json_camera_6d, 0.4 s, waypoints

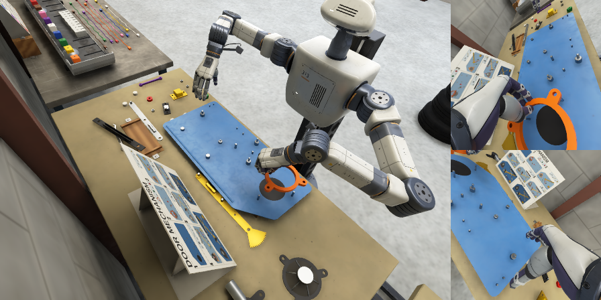R -69 -258 1069, -6 63 77, -44 68 -59, 96, tips 15 -12 123, 21 106 124, 4 106 125, -13 107 122, -28 104 102. L 144 69 859, -6 63 77, 93 32 -19, 4, tips 16 -35 124, 24 -55 125, 4 -53 125, -10 -43 55, -22 -42 51. Base. Camera 826, 6 -63 -77
{"right": {"position": [-0.069, -0.258, 1.069], "rotation": [0.898, 0.371, -0.238, -0.437, 0.682, -0.586], "gripper": 0.096, "thumb": [0.015, -0.012, 0.123], "index": [0.021, 0.106, 0.124], "middle": [0.004, 0.106, 0.125], "ring": [-0.013, 0.107, 0.122], "little": [-0.028, 0.104, 0.102]}, "left": {"position": [0.144, 0.069, 0.859], "rotation": [0.367, -0.704, 0.608, 0.928, 0.318, -0.192], "gripper": 0.004, "thumb": [0.016, -0.035, 0.124], "index": [0.024, -0.055, 0.125], "middle": [0.004, -0.053, 0.125], "ring": [-0.010, -0.043, 0.055], "little": [-0.022, -0.042, 0.051]}, "base": [0.000, 0.000, 0.000]}

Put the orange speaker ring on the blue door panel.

{"right": {"position": [-0.068, -0.258, 1.068], "rotation": [0.898, 0.370, -0.238, -0.437, 0.682, -0.587], "gripper": 0.096, "thumb": [0.015, -0.012, 0.123], "index": [0.021, 0.106, 0.124], "middle": [0.004, 0.106, 0.125], "ring": [-0.013, 0.107, 0.122], "little": [-0.028, 0.104, 0.102]}, "left": {"position": [0.128, 0.081, 0.887], "rotation": [0.366, -0.703, 0.609, 0.929, 0.320, -0.189], "gripper": 0.000, "thumb": [0.016, -0.063, 0.112], "index": [0.021, -0.043, 0.120], "middle": [0.005, -0.040, 0.118], "ring": [-0.010, -0.043, 0.056], "little": [-0.022, -0.042, 0.051]}, "base": [0.000, 0.000, 0.000]}
